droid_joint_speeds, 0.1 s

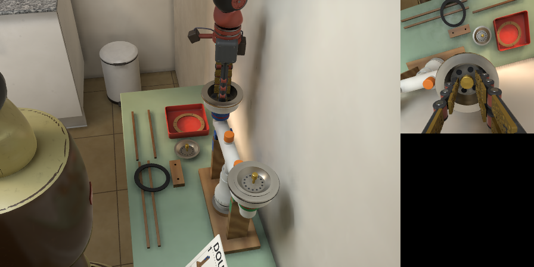R joints -14 13 31 90 0 47 27, 582 133 328, 0 0 -100, 23 97 0, 31. Torso joints 418. Camera 351 -675 1011, 15 69 -71, 98 -19 2

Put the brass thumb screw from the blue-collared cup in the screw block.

[0.01, 0.00, 0.00, -0.01, 0.00, -0.01, 2.11, 0.76, 0.000]
